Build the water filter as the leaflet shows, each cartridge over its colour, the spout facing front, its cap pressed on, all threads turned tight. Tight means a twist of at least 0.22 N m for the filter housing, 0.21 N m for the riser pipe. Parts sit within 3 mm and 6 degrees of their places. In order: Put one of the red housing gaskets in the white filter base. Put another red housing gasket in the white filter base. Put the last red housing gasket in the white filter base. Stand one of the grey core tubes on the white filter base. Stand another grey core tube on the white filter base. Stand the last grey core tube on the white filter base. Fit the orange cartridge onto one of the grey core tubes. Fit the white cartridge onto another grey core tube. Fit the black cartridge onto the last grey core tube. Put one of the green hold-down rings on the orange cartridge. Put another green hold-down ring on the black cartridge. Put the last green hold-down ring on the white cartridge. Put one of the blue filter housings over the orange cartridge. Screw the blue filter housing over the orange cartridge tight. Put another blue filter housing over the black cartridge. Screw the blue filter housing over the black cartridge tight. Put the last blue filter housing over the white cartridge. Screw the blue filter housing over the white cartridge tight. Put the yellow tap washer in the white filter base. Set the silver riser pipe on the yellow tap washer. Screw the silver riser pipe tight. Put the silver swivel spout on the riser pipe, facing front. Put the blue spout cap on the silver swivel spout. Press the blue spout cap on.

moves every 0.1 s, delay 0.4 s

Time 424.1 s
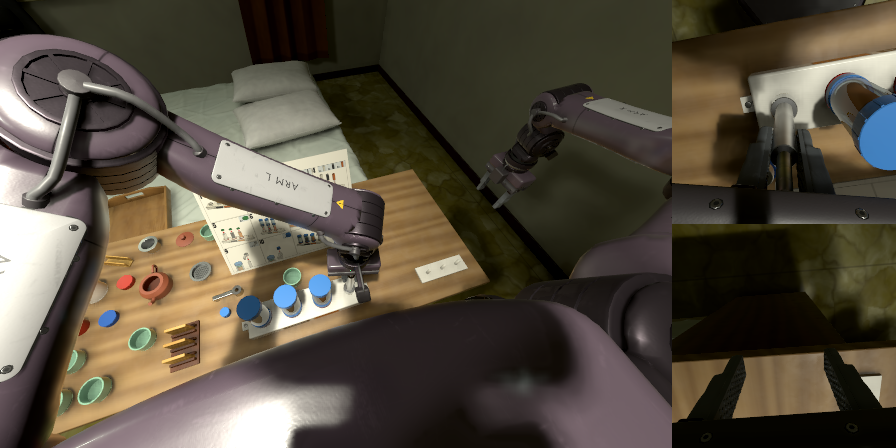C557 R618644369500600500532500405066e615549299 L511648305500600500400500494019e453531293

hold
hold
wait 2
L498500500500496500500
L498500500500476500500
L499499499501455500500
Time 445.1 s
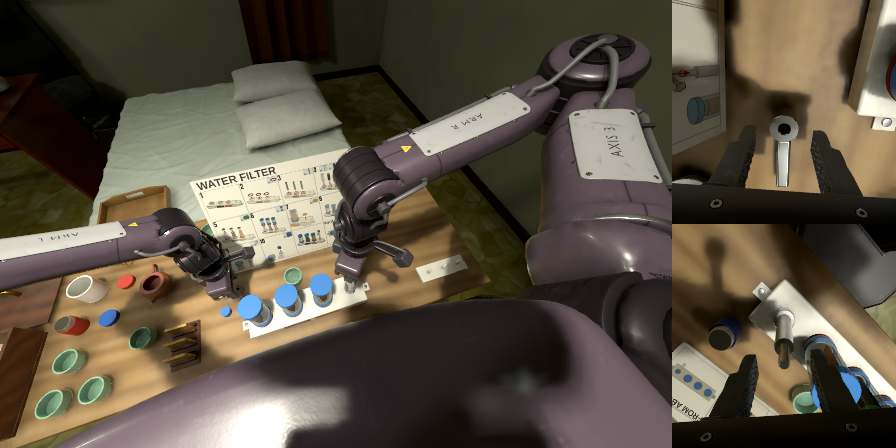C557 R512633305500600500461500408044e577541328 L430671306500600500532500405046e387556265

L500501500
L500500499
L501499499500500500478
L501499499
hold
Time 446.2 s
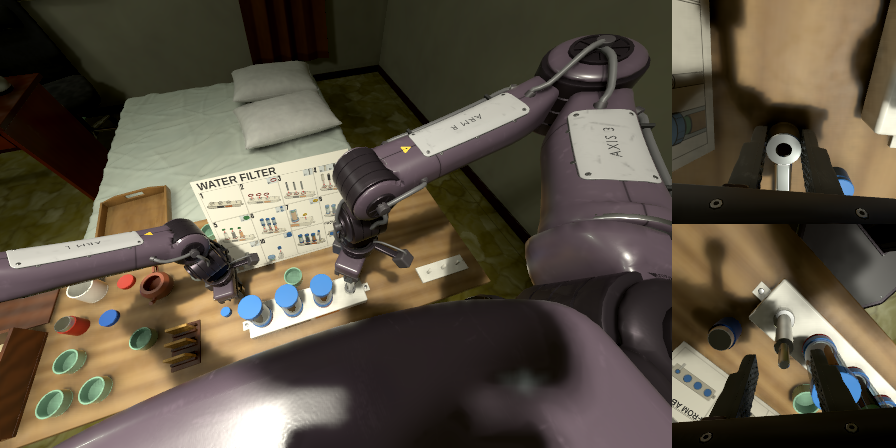C557 R512633305500600500462500408044e577541328 L430677306500600500532500405027e388561266

R514485510e520486490 L501478499
R526484519 L500468499
R536489527 L503462499500498500500
R540499531 L515460500500492500500
R541509532 L527462500500486500500
R540513533 L533462499500483500500
R540513532e526509478 L534462499499482500500
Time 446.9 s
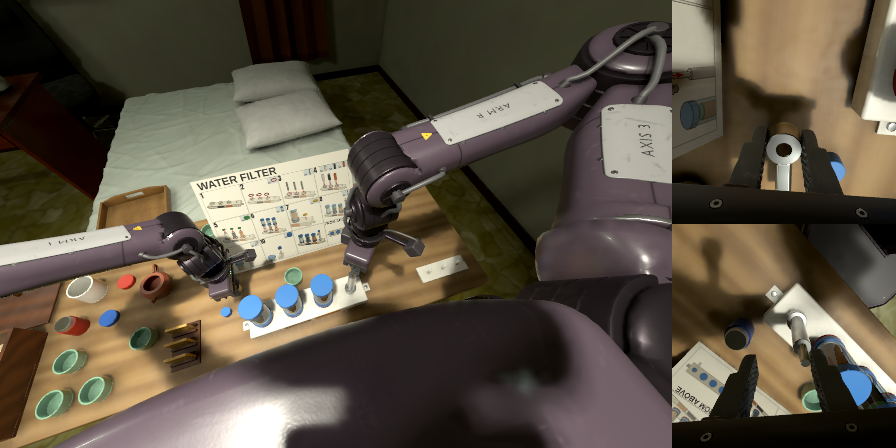C557 R520628312500600500462500408044e592538321 L430666306500600500532500405027e385554263

R539512531 L534462499499482500500e516483519
R539512531 L535463498500482500500e520473520
R539512532 L538468498500480500500e526467522
R539512532 L542475499500478500500e532470524
R539511532 L546483499500476500500e537481526
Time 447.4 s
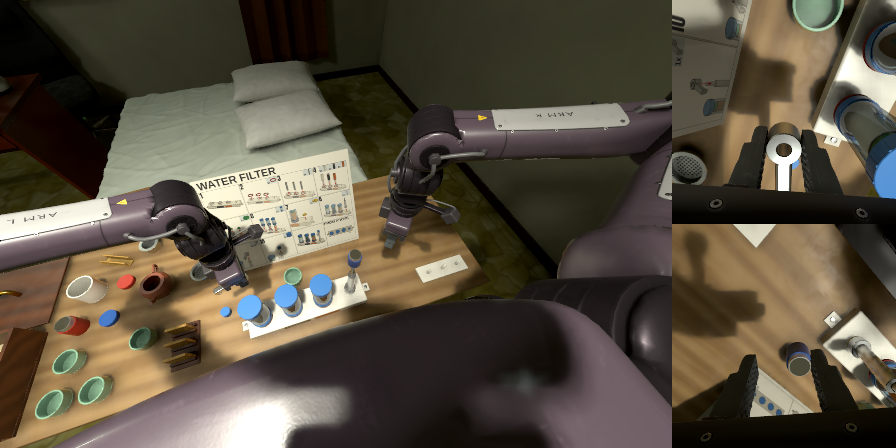C557 R541634330500600500461500408044e609544307 L445646306500600500557500418027e389547269

R538511530 L548488499500474500500e539491526
R531509525 L549490499500473499500e541490523
R522507518 L549490498500473499500e542492520
R511503509 L549490498500473500500e544494518
L548491498500473500500e547494515
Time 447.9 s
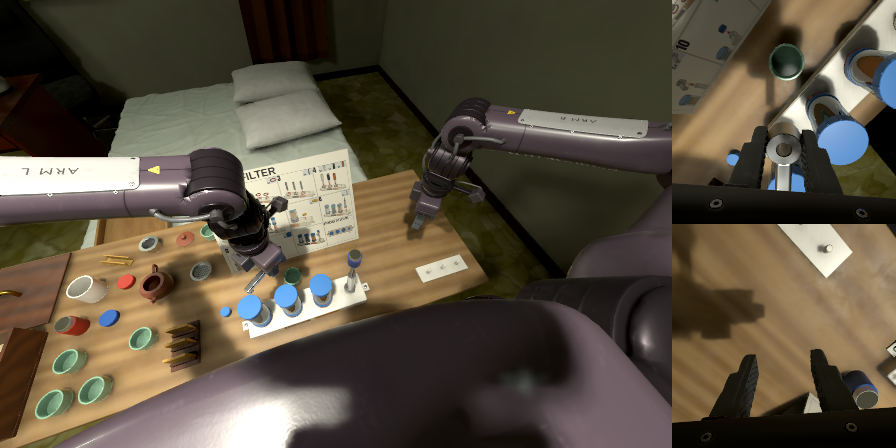C557 R563640349499600500461500408044e614547301 L468632306499600500585500448027e407534282

L549492498501474500500e545499513
L548494498501474499500e544499509
L540498498500478499500e539497505
L529500499500484500500e530500503
L514501499500491500500e516503502
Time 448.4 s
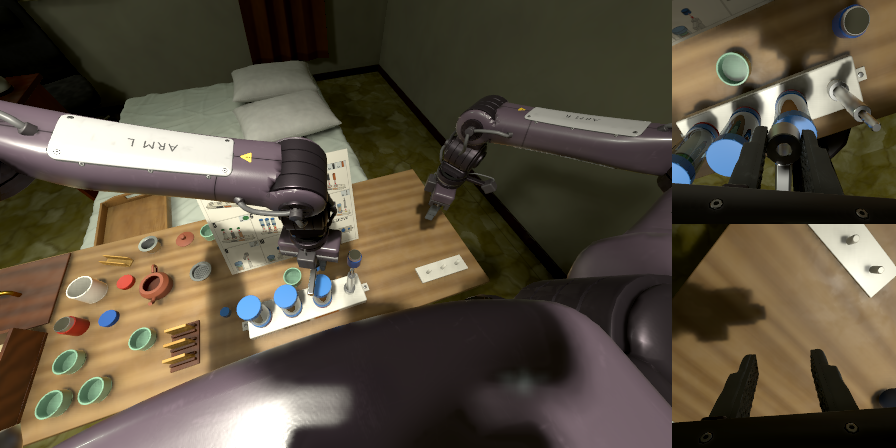C557 R571643355500600500462500408044e614548301 L495627306499600500600501496027e431530291

L503500499e504500500
hold
hold
hold
hold
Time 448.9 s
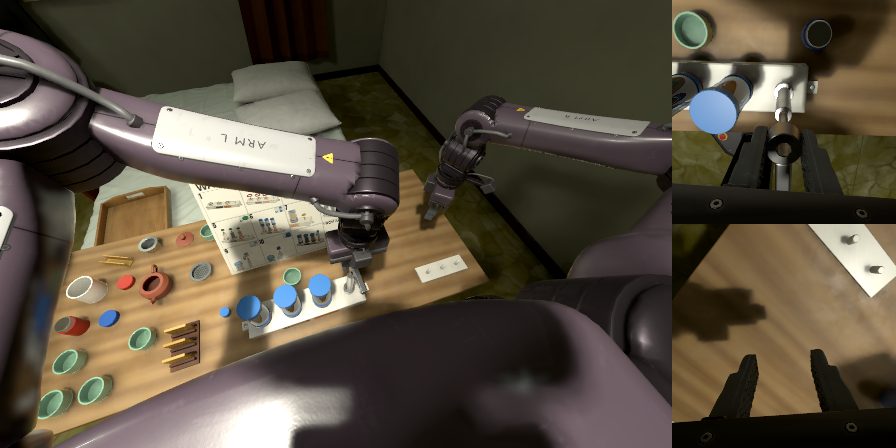C557 R570643355500600500461500408044e613548301 L511626305499600500596501526027e443530293

L500504498
L499509497
L499510497
L499508498
L499507498
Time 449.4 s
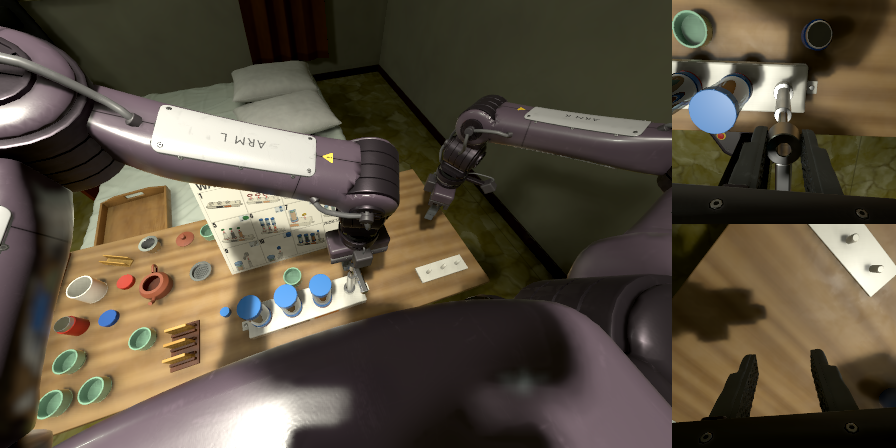C557 R570643355500600500462500408044e614548301 L511626306500600500597500526027e444530293

L499509498
L499515498
L500521499
L500517499501501499500
L499509499
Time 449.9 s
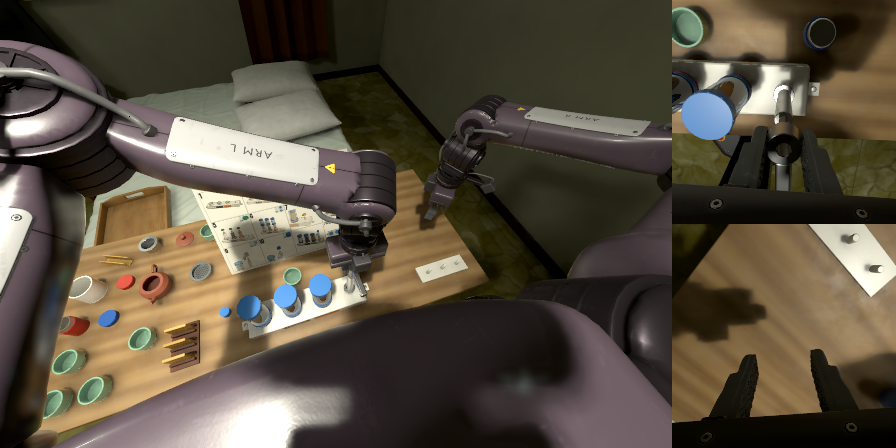C557 R570643355500600500461500408044e614548301 L511631305500600500597500526027e444533294

L499503499500500500500
hold
hold
hold
L500500498500500500513
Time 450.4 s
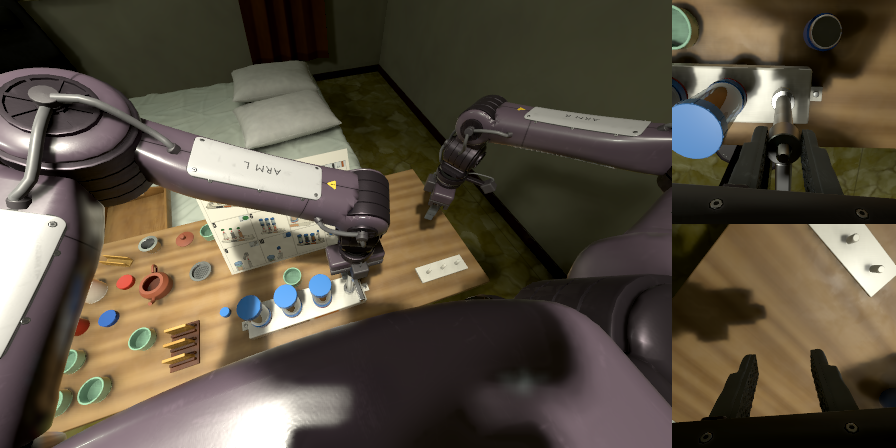C557 R570643355500600500461500408044e614548301 L511639305500600500597500525027e445537294

hold
hold
hold
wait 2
L497493500500499500500
L493482502500497500500
